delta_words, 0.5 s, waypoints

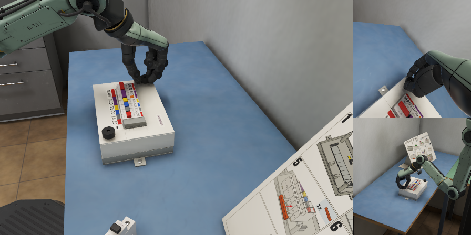R -69 371 649, 1 100 0, 78 -1 62, 12, tips 26 40 148, 30 75 150, 6 67 148, -14 52 67. Base. Camera 451, 2 61 79, 100 -3 0

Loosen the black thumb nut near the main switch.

R left 2 down 1 away 2 ccw 14 close 12t489538482i497476491m500488493r500499500 B500500500
